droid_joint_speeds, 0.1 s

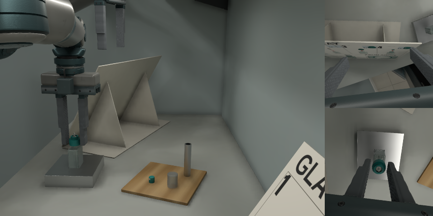R joints 98 3 -94 117 -85 83 -166, 400 92 97, 0 0 -100, 99 15 0, 35. L joints 143 62 -112 125 -56 98 -119, 404 332 319, 0 0 -100, 0 -100 0, 128. Torso joints 626. Camera 797 -583 367, -24 94 -24, 97 25 1

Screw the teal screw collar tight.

[0.02, -0.01, -0.03, -0.01, 0.01, -0.03, 1.00, 0.73, 0.00, 0.00, 0.00, 0.00, 0.00, 0.00, 0.00, 0.00, 0.000]
